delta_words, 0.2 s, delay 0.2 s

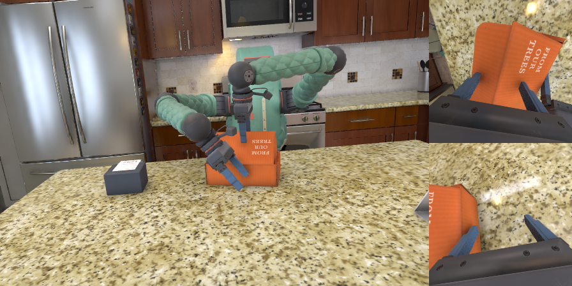R 56 342 885, 60 79 -16, -25 0 -97, 100. L 92 244 1063, 3 99 14, -25 14 -96, 84. Base. Camera 1307, -2 24 97, 100 8 0

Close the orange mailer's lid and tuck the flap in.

R right 0 open 1 L left 3 down 8 near 9 tipaway 0 close 1 B500500500
